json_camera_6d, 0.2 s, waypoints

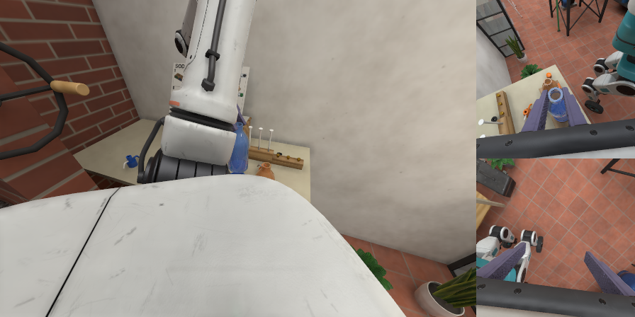R 257 428 -165, 0 78 62, 19 61 -77, 128. L -2 -101 481, 51 85 16, -62 49 -61, 30. Base. Head 79 38. Camera 532, 0 -78 -62
{"right": {"position": [0.257, 0.428, -0.165], "rotation": [0.982, -0.118, 0.149, 0.190, 0.609, -0.770], "gripper": 0.128}, "left": {"position": [-0.002, -0.101, 0.481], "rotation": [0.598, -0.212, -0.773, -0.620, 0.488, -0.614], "gripper": 0.030}, "base": [0.000, 0.000, 0.000], "head": [1.380, 0.669]}

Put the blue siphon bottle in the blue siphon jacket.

{"right": {"position": [0.257, 0.428, -0.165], "rotation": [0.982, -0.118, 0.149, 0.190, 0.609, -0.770], "gripper": 0.128}, "left": {"position": [-0.005, -0.078, 0.496], "rotation": [0.580, -0.195, -0.791, -0.653, 0.470, -0.594], "gripper": 0.017}, "base": [0.000, 0.000, 0.000], "head": [1.380, 0.669]}
